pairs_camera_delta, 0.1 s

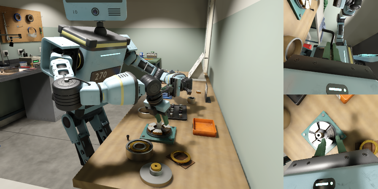R 96 122 897, 30 77 56, 72 20 -67, 33. L 125 -28 1117, -78 18 -59, 1 -95 -30, 6. Base. Camera 478, 0 -96 -30

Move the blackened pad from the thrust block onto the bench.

R: position x=+0 y=+1 z=+1 rotation rx=+0.1 ry=-0.4 rz=+0.0 | L: position x=+0 y=+0 z=+0 rotation rx=-0.1 ry=+0.0 rz=+0.0 grip=-6 | base forward=+0 left=+0 turn_left=+0.0
